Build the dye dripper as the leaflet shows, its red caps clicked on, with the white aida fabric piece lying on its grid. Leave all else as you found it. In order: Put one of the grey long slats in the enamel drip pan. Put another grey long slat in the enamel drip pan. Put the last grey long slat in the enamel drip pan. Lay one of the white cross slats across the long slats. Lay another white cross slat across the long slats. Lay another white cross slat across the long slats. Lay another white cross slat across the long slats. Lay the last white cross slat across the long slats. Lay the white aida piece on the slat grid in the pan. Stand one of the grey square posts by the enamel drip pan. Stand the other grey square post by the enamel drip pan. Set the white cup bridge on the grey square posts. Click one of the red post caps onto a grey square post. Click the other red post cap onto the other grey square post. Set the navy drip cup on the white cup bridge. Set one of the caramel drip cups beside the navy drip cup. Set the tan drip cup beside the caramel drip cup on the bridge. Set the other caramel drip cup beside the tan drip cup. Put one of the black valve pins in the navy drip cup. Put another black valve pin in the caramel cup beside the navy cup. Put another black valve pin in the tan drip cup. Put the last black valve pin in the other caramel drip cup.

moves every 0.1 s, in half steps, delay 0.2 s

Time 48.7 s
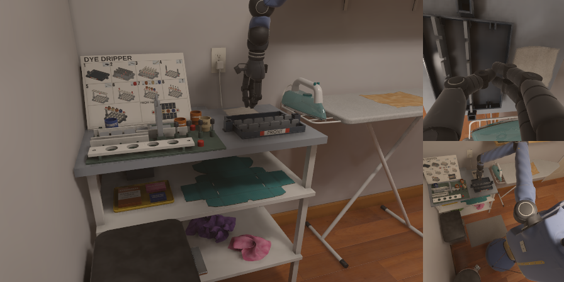C523 R539579534496599513470486595000t500493676i515507678m485507678e618419489

Re490516503
hold
hold
hold
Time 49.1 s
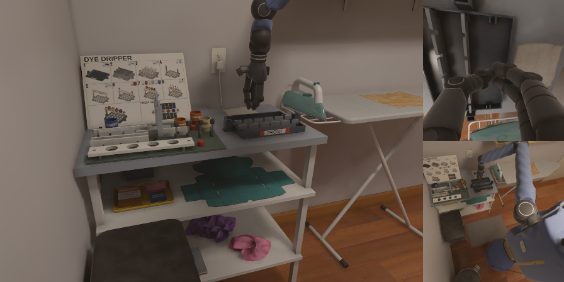C523 R540580534496599513471486595000t500493676i515507678m485507678e619420489

hold
hold
R498498496
R496498496
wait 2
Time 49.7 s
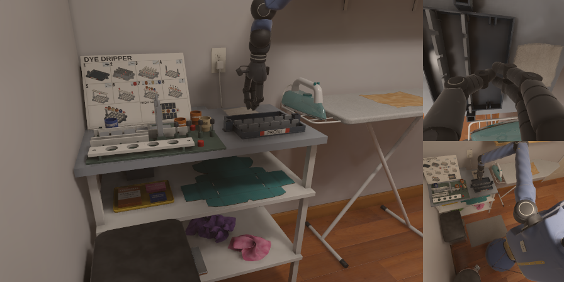C523 R540581534496599513471486595000t500493676i515507678m485507678e619420490

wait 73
R500496496500498498500
R492488492500490500500t500495501i500505501m500505501
R481482487500478500500t500473504i500519503m500520503
R471480482500466500500t500458503i500546502m500546502
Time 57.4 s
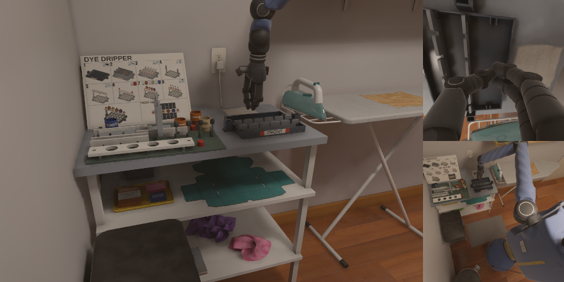C523 R539580534497599513469487594000t500493676i515507678m485507678e618420490

R463484476498456502500t500456500m500540500
R454488473498444502500t500469498i500528499m500528499
R448490471498438502500t500482497i500518497m500518497
R444490467498434504500
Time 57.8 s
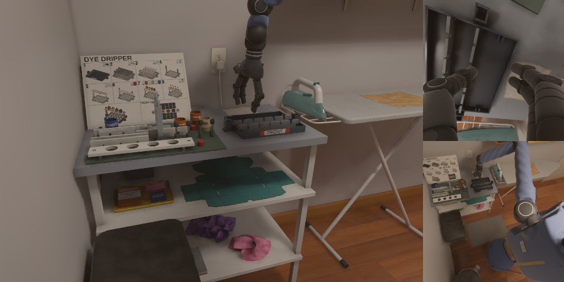C523 R533577530492599511444487582074t500450679i515547681m485547680e616417489

R444490469498434504500e458498498
R448490469498436504500e454502499
R446490469498436504500m500501500e452504499
R446490469498436504500e450506499
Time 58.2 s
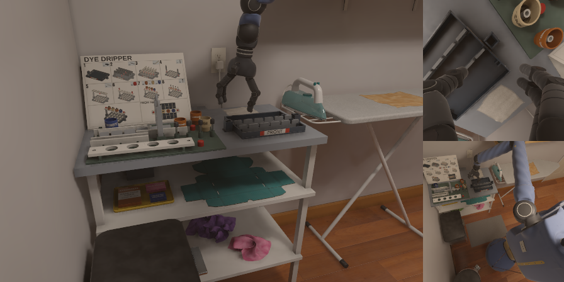C523 R520576524486599505412486545099t500438677i515560678m485560678e609414489

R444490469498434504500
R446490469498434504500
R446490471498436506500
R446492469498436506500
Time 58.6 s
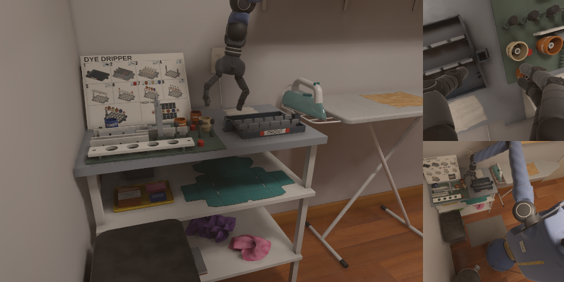C523 R508574517484599496401483498099t500438676i515560678m485561678e600413489

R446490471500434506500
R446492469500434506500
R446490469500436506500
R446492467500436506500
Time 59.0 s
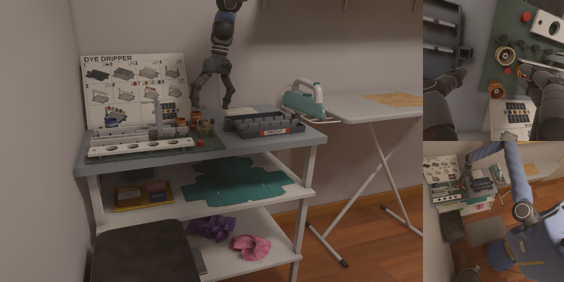C523 R496573511484598487415479451099t500438676i515560678m485561678e590412487

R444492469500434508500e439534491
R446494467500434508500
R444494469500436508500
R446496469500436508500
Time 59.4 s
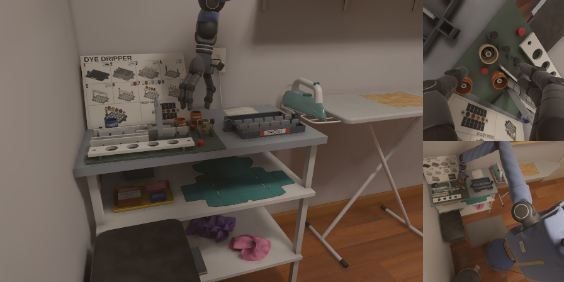C523 R484572504487597480450476417099t500438676i515560678m485561678e579415486

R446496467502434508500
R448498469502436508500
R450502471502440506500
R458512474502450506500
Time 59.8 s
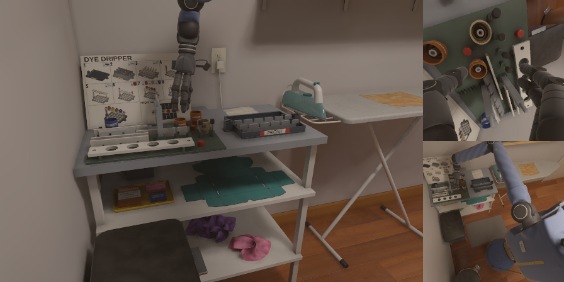C523 R472571497492597475498475403099t500438676i515560678m485561678e567421483

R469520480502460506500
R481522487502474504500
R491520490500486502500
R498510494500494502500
